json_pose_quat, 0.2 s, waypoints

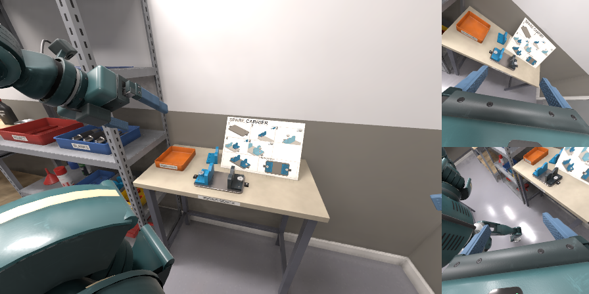R 370 -59 386, -16 78 -60, 99 11 -12, 110. L 221 432 442, 79 22 -58, 50 -77 39, 110. Base. Head 44 28. Camera 94 62 551, 64 61 -47, 69 -72 0
{"right": {"position": [0.370, -0.059, 0.386], "rotation": [0.366, -0.619, -0.647, -0.254], "gripper": 0.110}, "left": {"position": [0.221, 0.432, 0.442], "rotation": [0.053, 0.821, 0.336, 0.458], "gripper": 0.110}, "base": [0.000, 0.000, 0.000], "head": [0.766, 0.490]}

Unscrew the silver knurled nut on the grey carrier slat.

{"right": {"position": [0.371, -0.058, 0.385], "rotation": [0.366, -0.619, -0.647, -0.253]}, "left": {"position": [0.223, 0.433, 0.442], "rotation": [0.053, 0.822, 0.336, 0.457]}, "base": [0.038, 0.022, 0.066]}
